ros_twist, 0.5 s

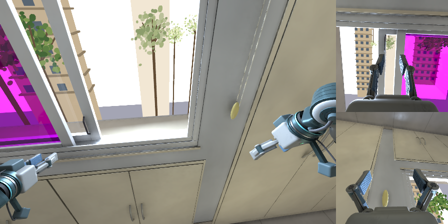R 360 -405 1244, 33 0 -95, 0 100 0, 96. L 566 252 1202, 90 -19 -39, 20 98 -1, 37. Base. Head -17 34. Camera 130 -26 1607, 80 -24 -56, -28 -96 0

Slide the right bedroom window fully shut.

right_twist: {linear: {x: 0.000, y: -0.003, z: -0.001}, angular: {x: 0.00, y: 0.00, z: 0.00}}
right_gripper: {position: 0.096}
left_twist: {linear: {x: 0.000, y: -0.003, z: 0.000}, angular: {x: 0.01, y: 0.00, z: 0.00}}
left_gripper: {position: 0.037}
cmd_vel: {linear: {x: 0.069, y: 0.090}, angular: {z: -0.224}}
head: {pan: 0.00, tilt: 0.00}
